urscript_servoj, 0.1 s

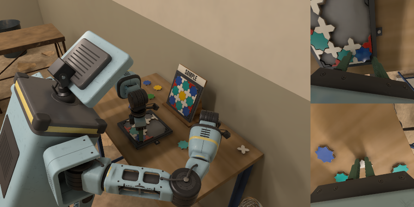R joints 115 48 -78 87 85 -97 64, 577 -316 31, 0 0 -100, -43 -90 0, 15. L joints 133 5 -95 101 100 -83 72, 410 -57 48, 0 0 -100, -38 -92 0, 60. Torso joints 342. Base. Camera -10 -806 878, 45 66 -60, 83 -56 0
servoj([2.0072, 0.8400, -1.3539, 1.5164, 1.4886, -1.6937, 1.1129]) # right
rq_move(220) # right
servoj([2.3136, 0.0884, -1.6666, 1.7547, 1.7453, -1.4573, 1.2546]) # left
rq_move(117) # left
set_torso([0.342])
set_base([0.000, 0.000, 0.0000])

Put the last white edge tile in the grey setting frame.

servoj([2.0281, 0.8235, -1.3438, 1.5404, 1.5049, -1.7244, 1.0140]) # right
rq_move(231) # right
servoj([2.3142, 0.1906, -1.6659, 1.8167, 1.7421, -1.4672, 1.2168]) # left
rq_move(184) # left
set_torso([0.344])
